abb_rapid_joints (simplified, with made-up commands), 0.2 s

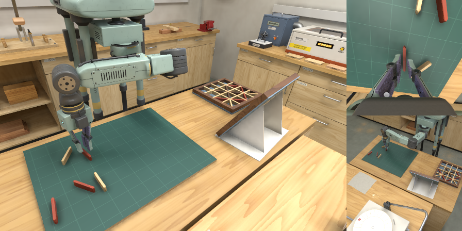R joints -10 107 85 109 -108 -90 -111, 541 -335 57, 0 1 -100, 18 -98 -1, 15. Torso joints 618. Base. Camera 1146 -441 548, -65 53 -55, 61 79 4
MoveAbsJ [-9.8,107.3,84.7,109.1,-108.0,-89.5,-110.6], v10, fine, tool0;
g_MoveTo 15.4;
Set_torso [618.2];
Set_base [0.0,0.0,0.0];

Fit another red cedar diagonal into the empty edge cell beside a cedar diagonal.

MoveAbsJ [-9.8,106.4,85.8,109.8,-106.7,-88.7,-111.0], v60, fine, tool0;
Set_base [-0.1,0.0,0.0];
